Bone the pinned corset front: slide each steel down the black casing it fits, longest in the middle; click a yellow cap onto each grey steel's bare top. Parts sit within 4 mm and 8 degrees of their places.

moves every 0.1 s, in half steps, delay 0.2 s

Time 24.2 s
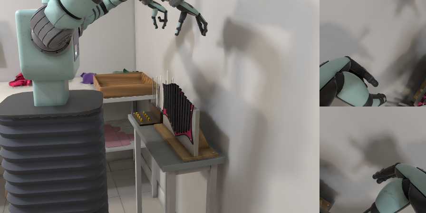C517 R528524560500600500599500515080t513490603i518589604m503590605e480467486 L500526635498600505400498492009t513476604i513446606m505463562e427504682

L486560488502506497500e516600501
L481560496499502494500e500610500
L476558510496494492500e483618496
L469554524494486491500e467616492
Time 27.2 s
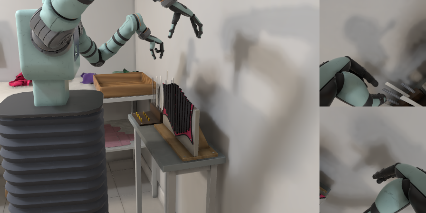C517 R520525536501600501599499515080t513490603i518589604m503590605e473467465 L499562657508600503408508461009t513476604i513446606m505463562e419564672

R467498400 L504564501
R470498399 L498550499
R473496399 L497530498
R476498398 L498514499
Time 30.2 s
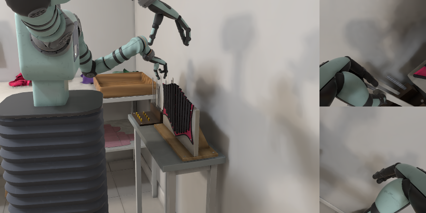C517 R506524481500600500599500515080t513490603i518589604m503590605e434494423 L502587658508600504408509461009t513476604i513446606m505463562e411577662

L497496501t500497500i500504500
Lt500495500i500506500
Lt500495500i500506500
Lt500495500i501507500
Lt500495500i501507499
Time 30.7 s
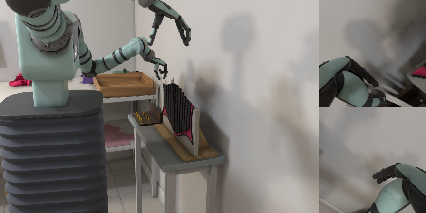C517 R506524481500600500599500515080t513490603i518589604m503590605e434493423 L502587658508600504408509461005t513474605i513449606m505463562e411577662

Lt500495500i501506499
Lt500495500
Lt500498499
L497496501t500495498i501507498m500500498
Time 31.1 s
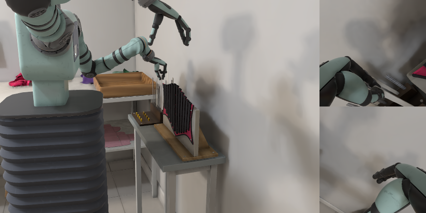C517 R506524481500600500599500515080t513490603i518589604m503590605e434494423 L502587658508600504408509461000t513469605i514456606m505463562e411577662

L497486501m500500497
L497472501t500494498i501508497
L498452499i501506498m500500497
L498430499
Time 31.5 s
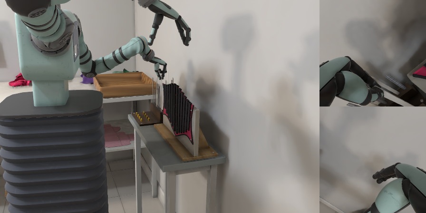C517 R506524481500600500599500515080t513490603i518589604m503590605e434494423 L502586658509600504408509461000t513468605i514457605m505463560e412576663

L498410499m500500497e542468520
L498398499
L498394499
L499394497
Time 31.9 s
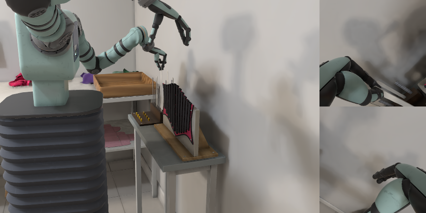C517 R506524481500600500599500515080t513490603i518589604m503590605e434494423 L502570658509600504408509461000t513468604i514457605m505463557e420569668

L500394490
L501394481e542406534
L506400467e543400525
L510406454e544396518
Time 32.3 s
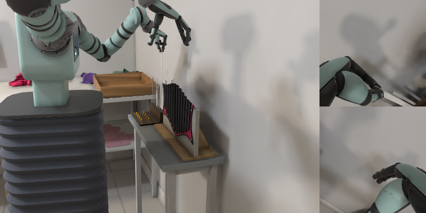C517 R506524481500600500599500515080t513490603i518589604m503590605e434493423 L502547656509600504408509461000t512468604i514457605m505463556e430550676

L513418439e547400506
L515430425e551408494
L519446413t502493498m500500499e559418478
L522460405e558420469
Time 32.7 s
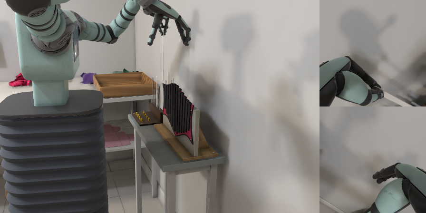C517 R506524481500600500599500514080t513490603i518589604m503590605e434494423 L505528645508600504408509461000t512468604i514457605m505463556e440527678

L523474399
L523484399
L523492397
L523496397
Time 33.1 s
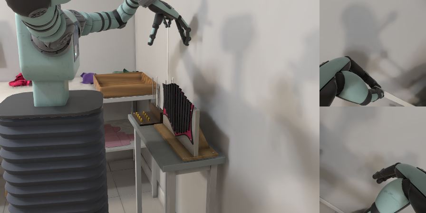C517 R506524481500600500599500515080t513490603i518589604m503590605e434494423 L511520625508600505409509461000t513468604i514457605m505463555e453512669

L523500399
L522500405
L517500422
L511502442
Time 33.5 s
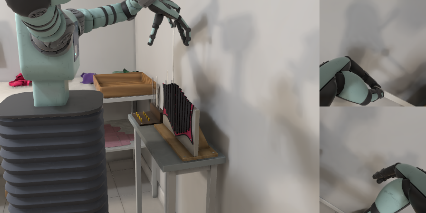C517 R506524481500600500599500515080t513490603i518589604m503590605e434494423 L516520603508600504408509461000t513468604i514457605m505463555e465503655

L504506466e513492477
L499508487e503492492
hold
hold
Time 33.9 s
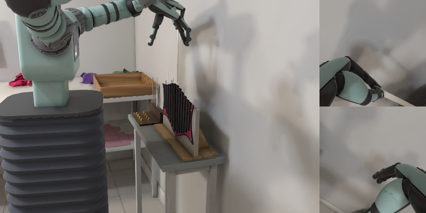C517 R506524481500600500599500515080t513490603i518589604m503590605e434494423 L519521592508600504408509461000t513468604i514457605m505463555e469500649

hold
hold
hold
hold
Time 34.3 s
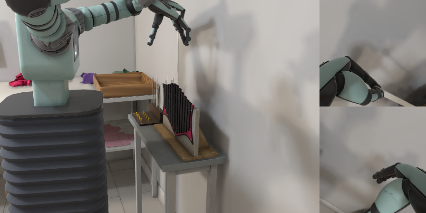C517 R506524481500600500599500515080t513490603i518589604m503590605e434493423 L519522592508600504408509461000t513468604i514457605m505463555e469500649

L498498503
hold
L497498505
hold
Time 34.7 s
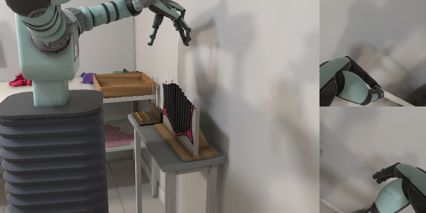C517 R506524481500600500599500515080t513490603i518589604m503590605e434493423 L519522592508600504408509461000t513468604i514457605m505463555e469500649

hold
hold
L494498501
L494502501
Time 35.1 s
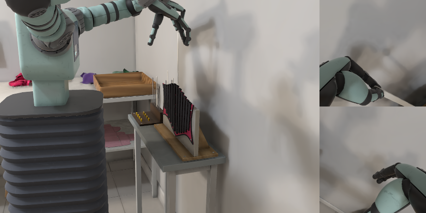C517 R506524481500600500599500515080t513490603i518589604m503590605e434493423 L519522592508600504408509461000t513468604i514457605m505463555e468500650

L494506501
L496508502
L496512502
L497516501
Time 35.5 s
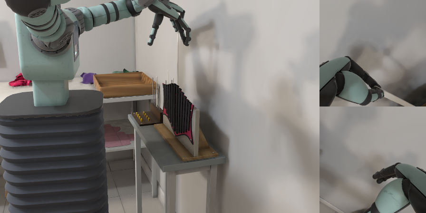C517 R506524481500600500599500515080t513490603i518589604m503590605e434493423 L519523592508600504408509461000t513468604i514457605m505463555e468501650

L497516501
L498512503
hold
hold
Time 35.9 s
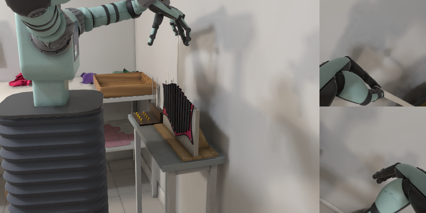C517 R506524481500600500599500515080t513490603i518589604m503590605e434493423 L519527592508600504408509461000t513468604i514457605m505463555e469503650

hold
L497510501
L499524502
L501540503
L501556503e504550505
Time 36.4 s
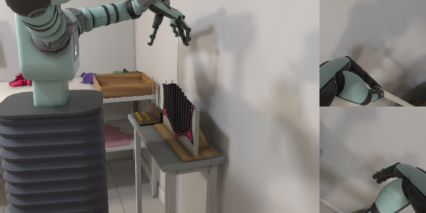C517 R506524481500600500599500515080t513490603i518589604m503590605e434493423 L519529592509600504408509461000t513468604i514457605m505463555e469505651

L498574503e504566501
L496588502
L496594502
L496594502
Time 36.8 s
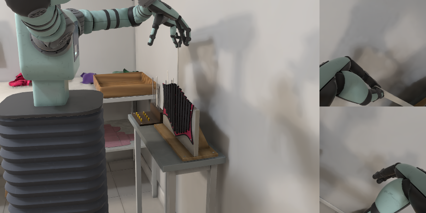C517 R506524481500600500599500515080t513490603i518589604m503590605e434493423 L519541592508600504408509461000t513468604i514457605m505463555e469514651

L496592502
L498590503e488574496
L497576501
L497558501
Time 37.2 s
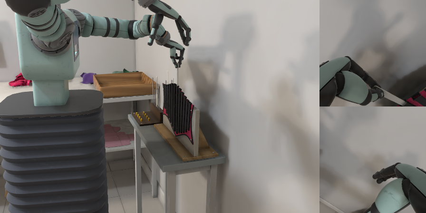C517 R506524481500600500599500515080t513490603i518589604m503590605e434493423 L519565593508600504408509461000t513468604i514457605m505463555e467534652

L499538502
L501522503
L499510504
hold
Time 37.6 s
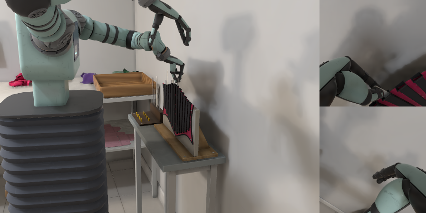C517 R506524481500600500599500515080t513490603i518589604m503590605e434494423 L519577593508600504408509461000t513468605i514457605m505463555e465541651

hold
hold
Lt500496499i500502499
Lt500499500i500499500
Lt500501500
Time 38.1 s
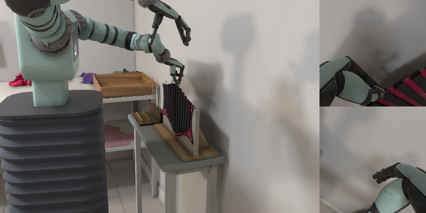C517 R506524481500600500599500515080t513490603i518589604m503590605e434493423 L519578593508600504408509461000t513468605i514458605m505463555e465541652

Lt500502500i500498501
hold
Lt500502499i499497500
Lt500508499i499491499m500500503
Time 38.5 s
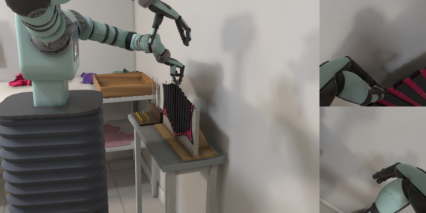C517 R506524481500600500599500515080t513490603i518589604m503590605e434494423 L519578593508600504408509461000t513470605i514456606m505463555e465541652

L497496501t500510499i499490499m500500505
Lt500506500i499492500m500500502
Lt500500501m500500502
L497490501t500497500m500500502
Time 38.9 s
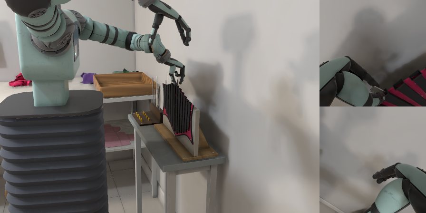C517 R506524481500600500599500515080t513490603i518589604m503590605e434494423 L519578593508600504408509461010t513478604i513448605m505463559e465541652

L497478501m500500502
L497464505m500500502
L498450511m500500502
L496452527
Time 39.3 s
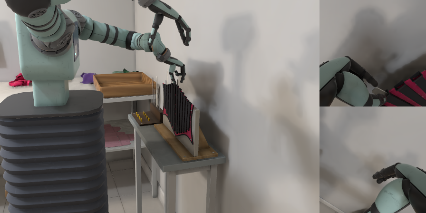C517 R506524481500600500599500515080t513490603i518589604m503590605e434494423 L519575593509600504408509461009t513476604i513446605m505463561e466538652

L493462549
L492478575
L490490595
L488494606
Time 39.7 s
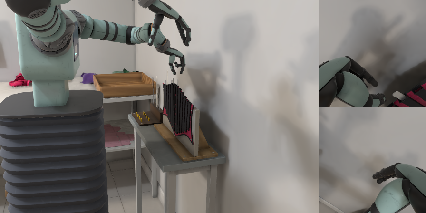C517 R506524481500600500599500515080t513490603i518589604m503590605e434494423 L519566600509600504408509462009t513476604i513446605m505463562e461533660

L488496609
L489498607
L489498604
L489498604
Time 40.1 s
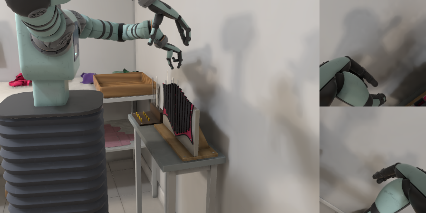C517 R506524481500600500599500515080t513490603i518589604m503590605e434494423 L517566623509600503408509462009t513476604i513446605m505463562e445531674

L490498605
L490500605
L490500605
L490502605
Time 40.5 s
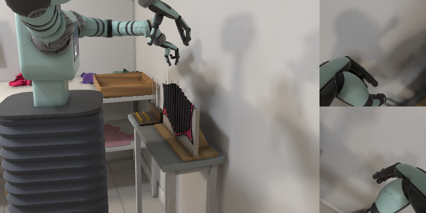C517 R506524481500600500599500515080t513490603i518589604m503590605e434494423 L515566647508600503408509462009t513476604i513446605m505463562e428526683

L489506604
L489510604
L490514602
L490522595
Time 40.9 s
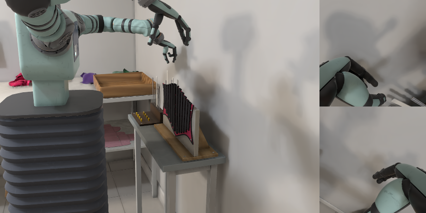C517 R506524481500600500599500515080t513490603i518589604m503590605e434494423 L513567667508600503408509462009t513476604i513446605m505463562e419522685

L491530584
L492532560
L493530532
L495520511
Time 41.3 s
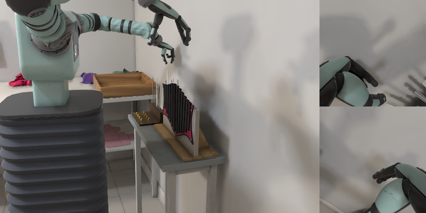C517 R506524482500600500599500515080t513490603i518589604m503590605e434494423 L511574690508600503408509462009t513476604i513446605m505463562e413521686

hold
hold
hold
hold
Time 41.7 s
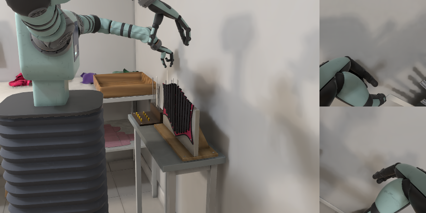C517 R506524482500600500599500515080t513490603i518589604m503590605e434494423 L511578693508600503408509461009t513476604i513446605m505463562e413522686

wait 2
L499496497
hold
L499496497
hold
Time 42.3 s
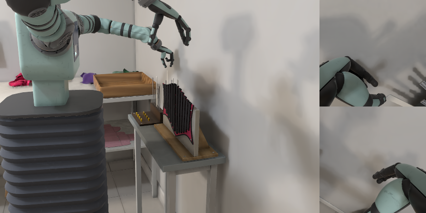C517 R506524482500600500599500515080t513490603i518589604m503590605e434493423 L511578693508600504408509461009t513476604i513446605m505463562e413522686

hold
L498506499
L498518499
L497528501
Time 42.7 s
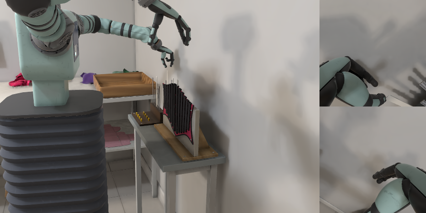C517 R506524481500600500599500515080t513490603i518589604m503590605e434494423 L511578692509600504408509461009t513476604i513446605m505463562e413523686

L497534501
L498530499
L497520498
L497508501
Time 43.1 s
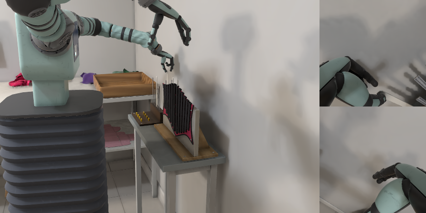C517 R506524481500600500599500515080t513490603i518589604m503590605e434493423 L511585693508600503408509461009t513476604i513446605m505463562e414526686

L498500499
hold
Lt500499500i500503500
Lt500496500i501505500
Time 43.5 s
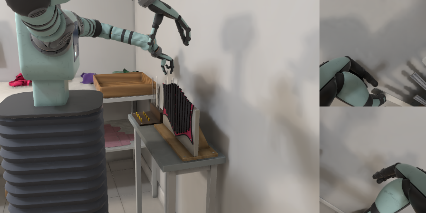C517 R506524481500600500599500515080t513490603i518589604m503590605e434494423 L511587692508600504408509461009t513476604i513446605m505463562e414528686

Li501506500
Li501506500
Lt500497500i500506500
Lt500497501i501506500
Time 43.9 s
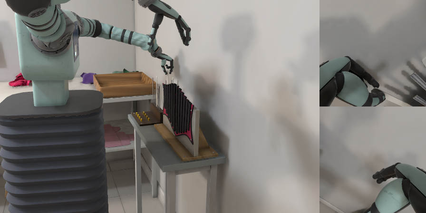C517 R506524481500600500599500515080t513490603i518589604m503590605e434494423 L511587692508600504408509461002t513472604i514451606m505463562e414528686

Lt500497500i501505499
Lt500496500
Lt500495500
Lt500497499i500503499
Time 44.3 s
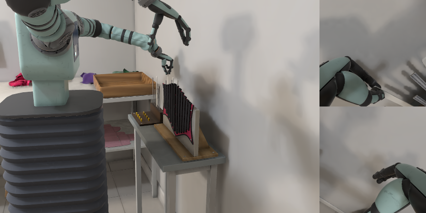C517 R506524481500600500599500515080t513490603i518589604m503590605e434494423 L511587692508600504408509461000t513470605i514457605m505463562e414528686

Lt500495498i500506498m500500497
L498486499t500496498
L498472499t500495498i501507498
L498452499i501506498m500500497
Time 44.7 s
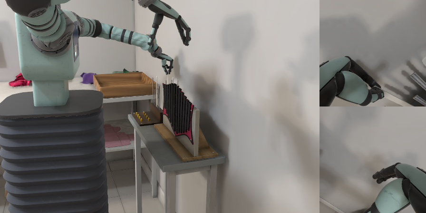C517 R506524482500600500599500515080t513490603i518589604m503590605e434494423 L511586692509600504408509461000t513468604i514457605m505463560e414527686

L498432499
L497414498m500500497
L498400496
L498396492
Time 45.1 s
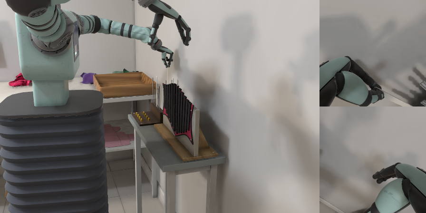C517 R506524482500600500599500515080t513490603i518589604m503590605e434494423 L511573693509600504408509461000t512470604i514460605m505463557e413520686

L499396484t501493498i500502499
L500398476
L500400468
L501406457
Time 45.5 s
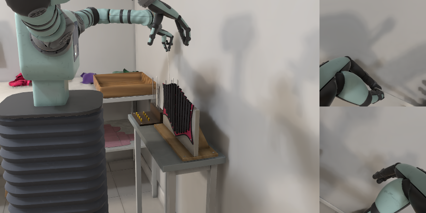C517 R506524481500600500599500515080t513490603i518589604m503590605e434493423 L511553690509600504408510461000t512470604i514460605m505463556e412513686

L500410447
L501418435
L502428423
L502440416
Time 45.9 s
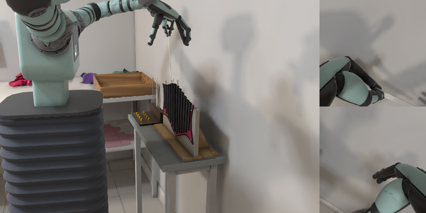C517 R506524481500600500599500515080t513490603i518589604m503590605e434493423 L512532678509600504408509461000t512470604i514460605m505463556e416507685

L504450410
L504460406
L505468401
L503478400
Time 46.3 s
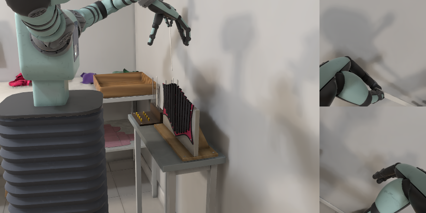C517 R506524481500600500599500515080t513490603i518589604m503590605e434493423 L513521659509600504408510461000t512470604i514460605m505463556e427505682

L502484399
L503488397
L503494397
L504496399t502493498
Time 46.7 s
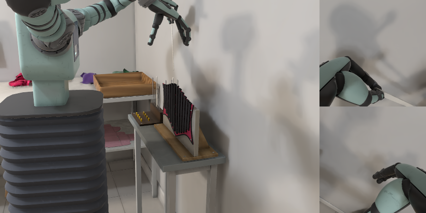C517 R506524481500600500599500515080t513490603i518589604m503590605e434494423 L515517636509600504408510461000t512470604i514460605m505463556e440502676

L503498400
L502500402
L503502405
L501506421e547490450
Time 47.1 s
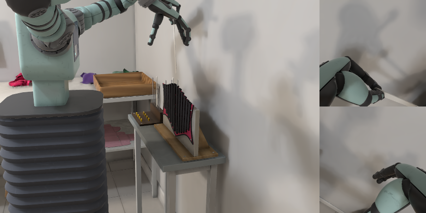C517 R506524481500600500599500515080t513490603i518589604m503590605e434494423 L516517617508600504408509461000t513470605i514460605m505463556e451498668

L499512441
L498516467
L497514491
L496508502
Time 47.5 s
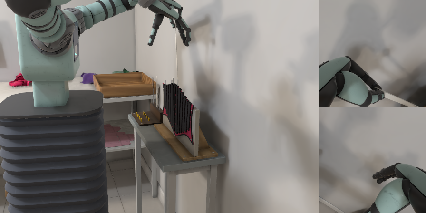C517 R506524481500600500599500515080t513490603i518589604m503590605e434494423 L517520600508600504408509461000t513470605i514460605m505463556e461494657

hold
hold
hold
hold
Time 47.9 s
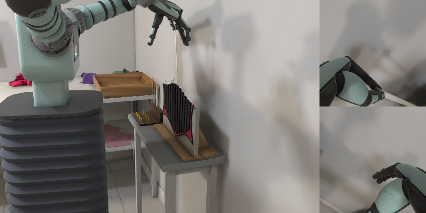C517 R506524481500600500599500515080t513490603i518589604m503590605e434494423 L517522600508600504408509461000t513470605i514460605m505463556e462495657

hold
hold
L497498505
hold
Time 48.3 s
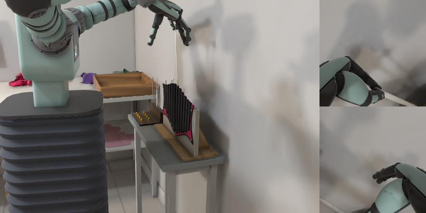C517 R506524481500600500599500515080t513490603i518589604m503590605e434494423 L517522600508600504408509461000t513470605i514460605m505463556e462495657

hold
hold
L491498499
L485498497
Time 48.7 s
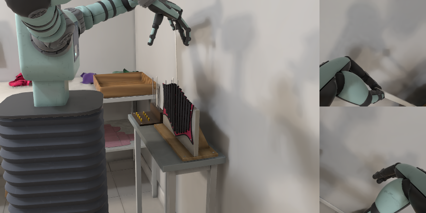C517 R506524481500600500599500515080t513490603i518589604m503590605e434494423 L517522600508600504408509461000t513470605i514460605m505463556e461495657

L485498497
L485500497
L489504498
L496508499
